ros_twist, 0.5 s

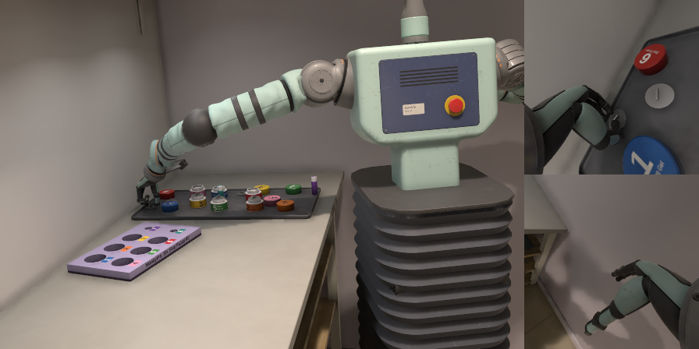R 378 -136 164, 0 0 -100, 100 0 0, 81, tips 13 -10 103, 18 89 104, 3 90 105. L 343 725 8, 0 0 -100, -62 -78 0, 6, tips 15 -26 90, 15 -53 92, 6 -36 63. Base. Camera -1452 465 544, 97 -5 -25, -7 -99 -8

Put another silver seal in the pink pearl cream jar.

right_twist: {linear: {x: 0.000, y: 0.000, z: 0.000}, angular: {x: 0.00, y: 0.00, z: 0.00}}
right_gripper: {position: 0.081}
right_thumb: {thumb_x: 0.000, thumb_y: 0.000, thumb_z: 0.000}
right_index: {index_x: 0.000, index_y: 0.000, index_z: 0.000}
right_middle: {middle_x: 0.000, middle_y: 0.000, middle_z: 0.000}
left_twist: {linear: {x: -0.001, y: -0.001, z: -0.007}, angular: {x: 0.00, y: 0.00, z: 0.00}}
left_gripper: {position: 0.000}
left_thumb: {thumb_x: 0.000, thumb_y: -0.006, thumb_z: 0.000}
left_index: {index_x: 0.002, index_y: 0.016, index_z: 0.000}
left_middle: {middle_x: 0.000, middle_y: 0.000, middle_z: 0.000}
cmd_vel: {linear: {x: 0.000, y: 0.000}, angular: {z: 0.000}}
